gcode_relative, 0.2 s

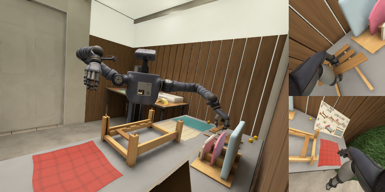R 443 -360 293, 0 0 -100, 100 0 0, 96, tips 15 -12 123, 21 106 124, 4 106 125, -13 107 122, -28 104 102. L 458 522 81, 0 0 -100, -88 -47 0, 25, tips 15 -25 124, 24 -65 126, 6 -66 125, -10 -42 56, -22 -42 51. Base. Camera 1195 -282 390, -95 26 -16, 24 96 13

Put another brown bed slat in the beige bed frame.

T2 G91 G1 X-3.7 Y-26.3 Z31.9 A-0.1 B-0.1 C-4.1 S10.5
